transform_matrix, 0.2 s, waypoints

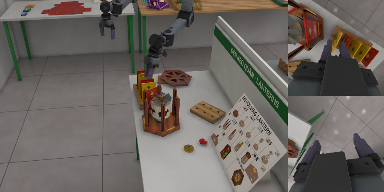R 260 -293 268, 0 0 -100, 0 -100 0, 94. L 490 254 224, 24 -11 -97, -42 -91 0, 25. Base. Camera 1708 1228 1080, -65 -54 -54, -63 78 -2
right matrix: 1.000 0.000 -0.001 0.260 0.000 -1.000 0.000 -0.293 -0.001 0.000 -1.000 0.268; gripper: 0.094
left matrix: 0.875 -0.424 0.236 0.490 -0.409 -0.906 -0.110 0.254 0.260 0.000 -0.966 0.224; gripper: 0.025
base: 0.000 0.000 0.000

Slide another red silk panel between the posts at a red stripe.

left matrix: 0.839 -0.494 0.226 0.458 -0.477 -0.869 -0.128 0.215 0.260 0.000 -0.966 0.218
